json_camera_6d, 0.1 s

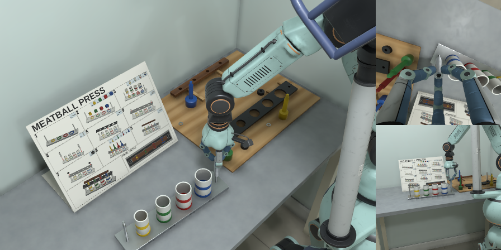R 87 101 1286, 3 69 72, -85 40 -35, 12, tips 0 -14 146, 13 7 146, -12 7 146. Base. Camera 1128, 0 -69 -73
{"arm": {"position": [0.087, 0.101, 1.286], "rotation": [0.531, 0.603, -0.596, -0.847, 0.399, -0.350], "gripper": 0.012, "thumb": [0.000, -0.014, 0.146], "index": [0.013, 0.007, 0.146], "middle": [-0.012, 0.007, 0.146]}, "base": [0.000, 0.000, 0.000]}

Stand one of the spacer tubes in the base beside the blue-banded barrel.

{"arm": {"position": [0.087, 0.116, 1.304], "rotation": [0.530, 0.604, -0.595, -0.848, 0.397, -0.352], "gripper": 0.000, "thumb": [0.000, -0.005, 0.141], "index": [0.000, -0.001, 0.138], "middle": [-0.003, 0.002, 0.140]}, "base": [0.000, 0.000, 0.000]}
